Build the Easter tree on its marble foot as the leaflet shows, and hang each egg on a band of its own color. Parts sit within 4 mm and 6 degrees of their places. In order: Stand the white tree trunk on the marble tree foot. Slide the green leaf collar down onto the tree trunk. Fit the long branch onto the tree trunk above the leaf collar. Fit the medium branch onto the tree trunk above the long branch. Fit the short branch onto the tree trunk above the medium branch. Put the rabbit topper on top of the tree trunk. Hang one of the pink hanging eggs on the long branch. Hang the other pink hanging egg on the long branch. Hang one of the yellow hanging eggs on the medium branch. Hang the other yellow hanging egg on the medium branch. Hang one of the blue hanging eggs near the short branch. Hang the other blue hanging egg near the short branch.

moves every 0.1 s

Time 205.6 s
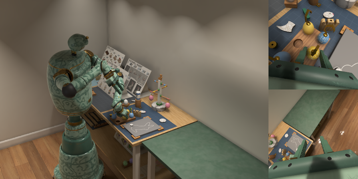C526 R479730719558580485475500403046e399705676 L482834815532579552582505443042e467757850

L499476500
L499470500
L500467501
L500467501501501500500
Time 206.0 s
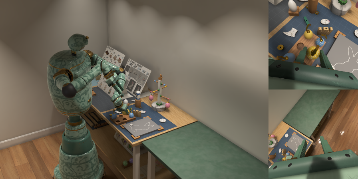C526 R479730719558580485475500403046e399705676 L482823815532579552582504443042e471749852

L502466503500504500500
L505467506500507501500
L511472512500512501500
L518477517499516501500
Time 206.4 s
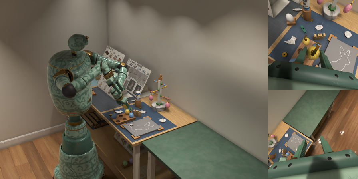C526 R479730719558580485475501403046e399705676 L486808818538580546572505431042e476739858

L524483520499518501500
L526489520499519501500
L527494519499519501500
L527497517499518500500
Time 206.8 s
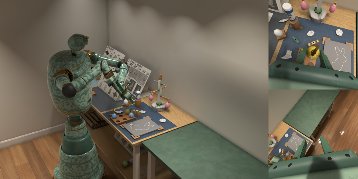C526 R479730719558580485475500403046e399705676 L496804826546582534553505415042e475739876

L528500515500519499500
L527502514500519499500
L527502514499519499500
L526503513499519499500
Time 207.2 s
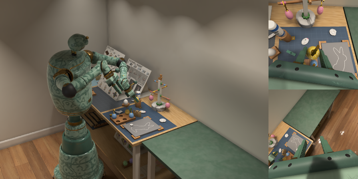C526 R479730719558580485475500403046e399705676 L509805833554582517524505403042e471740891

L526502513499519499500
L526502513499519499500
L527502514499519498500
L528503514499518498500
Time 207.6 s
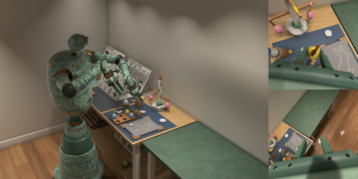C526 R479730719558580485475500403046e399705676 L521807840557582501495505400042e467738902

L530504515499518498500
L531504515499518498500
L529504513499517497500
L524505511499516497500
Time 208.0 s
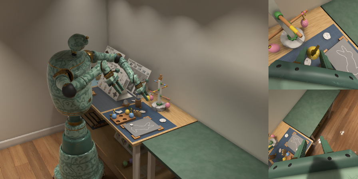C526 R479730719558580485475500403046e399705676 L534809846558580485469505405042e464736908

L516504508499511498500
L510502505499506499500
L505501502499503500500
L501500501
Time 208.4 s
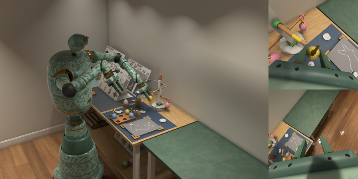C526 R479730719558580485475500403046e399705676 L538810848557580479461504408042e464735909

hold
hold
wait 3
L503501503501500500500
L506502506502500501500
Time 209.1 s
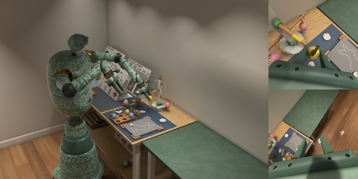C526 R479730719558580485475500403046e399705676 L538810849557580480461504408042e464735909

L509502508502500501500
L510502509
L510501510501500500500
L510499510
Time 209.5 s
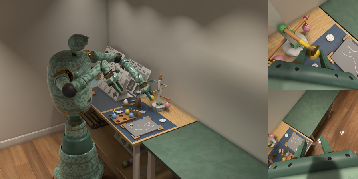C526 R479730719558580485475500403046e399705676 L542812852556581482461506408042e465735908

L510499509
L509501509
L506504506
L503506502
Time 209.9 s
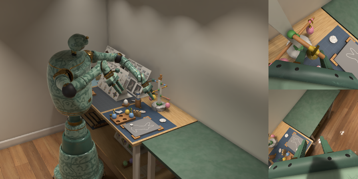C526 R479730719558580485475500403046e399705676 L546812856556581482461506408042e465734907

L501506500
L500504501
hold
hold
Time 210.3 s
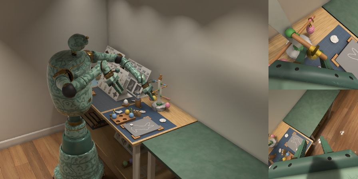C526 R479730719558580485475500403046e399705676 L546814856556581482461506408042e466736906

hold
hold
L499500500500500500512
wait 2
L500499500
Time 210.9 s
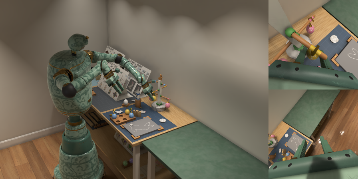C526 R479730719558580485475500403046e399705676 L546814856556581482461506408054e466736906

hold
hold
L498497501
L494492502
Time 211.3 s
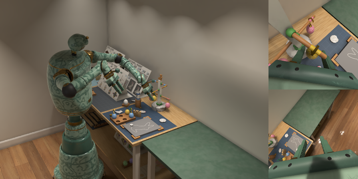C526 R479730719558580485475500403046e399705676 L546813856556581482461506408054e465735906

L489485504
L484479506
L484478506
L488483505
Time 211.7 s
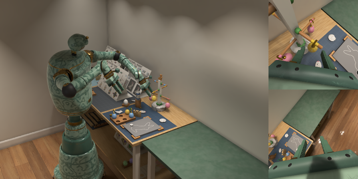C526 R479730719558580485475500403046e399705676 L540805859556581482461506408054e461731913

L493490503
L497495501
hold
hold
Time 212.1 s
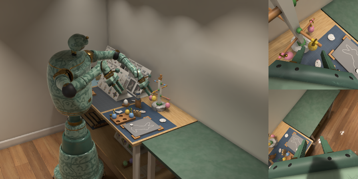C526 R479730719558580485475500403046e399705676 L538803859556581482461506408054e460730915

L496501498500498500500
L490502495500496501500
L481502491500492502500
L473503488499488503500
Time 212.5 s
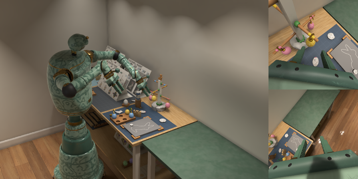C526 R479730719558580485475500403046e399705676 L533804856556582487470505405054e460731915

L467504485499485503500
L462505483499484504500
L462506483499483504500e507505490
L462507484499483504500e509506486
